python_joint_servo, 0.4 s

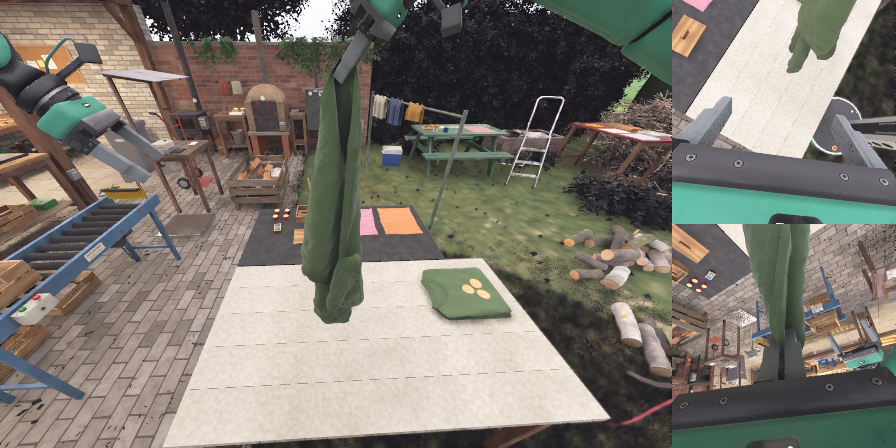R joints 130 27 -92 76 130 -78 -12, 609 -33 921, 23 56 -80, -92 38 1, 3. L joints 100 63 -63 93 118 -95 -29, 573 339 781, 20 -54 -82, -94 -35 0, 110. Torso joints 934. Base. Head -2 36. Camera 144 -2 941, 81 -3 -59, -4 -100 0
right.servo_j([2.274, 0.473, -1.603, 1.318, 2.275, -1.353, -0.205])
right.gripper.move(0.003)
left.servo_j([1.746, 1.101, -1.103, 1.620, 2.051, -1.663, -0.505])
left.gripper.move(0.110)
torso.move(0.934)
base.move(0.000, 0.000, 0.000)
head.move(-0.041, 0.629)

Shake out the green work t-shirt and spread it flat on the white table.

right.servo_j([2.299, 0.467, -1.649, 1.330, 2.266, -1.344, 0.024])
right.gripper.move(0.000)
left.servo_j([1.673, 1.153, -1.091, 1.741, 2.048, -1.515, -0.457])
left.gripper.move(0.103)
